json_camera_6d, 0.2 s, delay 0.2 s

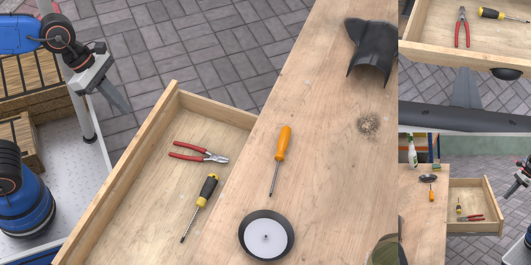R -202 -63 1357, 53 66 52, -41 75 -53, 0. Camera 1191, -2 -59 -80
{"arm": {"position": [-0.202, -0.063, 1.357], "rotation": [0.742, -0.070, -0.667, -0.405, 0.746, -0.529], "gripper": 0.000}}

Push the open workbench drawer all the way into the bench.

{"arm": {"position": [-0.201, -0.013, 1.423], "rotation": [0.732, -0.073, -0.677, -0.413, 0.743, -0.526], "gripper": 0.000}}
